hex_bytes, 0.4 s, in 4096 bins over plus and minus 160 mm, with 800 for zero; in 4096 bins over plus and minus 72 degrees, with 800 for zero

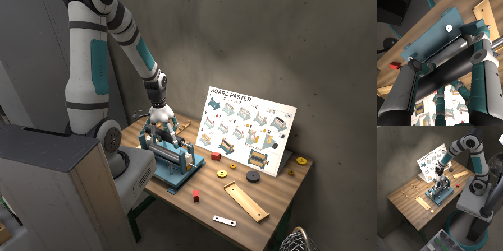R -162 657 916, 0 100 0, 62 0 79, 35, tips 0 -27 147, 100 -33 140, 14 21 146, -14 21 146, -89 -30 145. Base. Camera 841, -5 56 83, 100 9 0

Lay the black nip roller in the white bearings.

7FA7FC83E800800800DF080080080080080080080E7FF8007F27FF800800800800800800800
